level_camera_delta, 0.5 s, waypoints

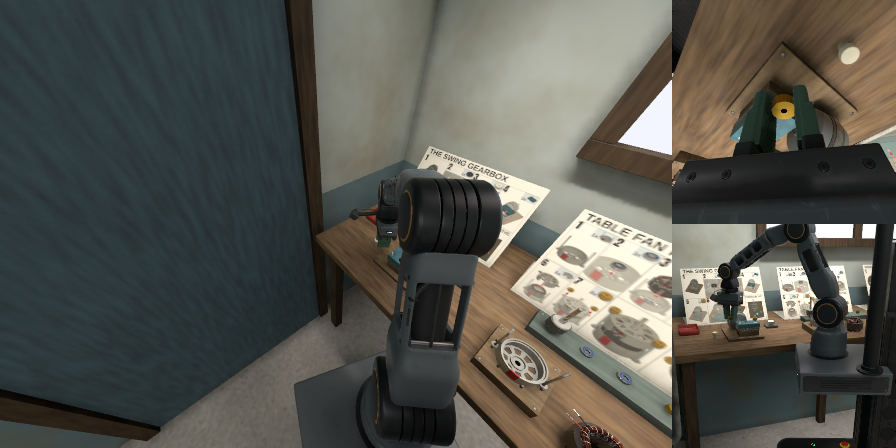R 154 537 507, 0 100 0, 2 0 100, 20. Base. Camera 650, 0 68 74, 100 0 0

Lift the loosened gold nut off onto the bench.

R468550528500615500480 B500500500
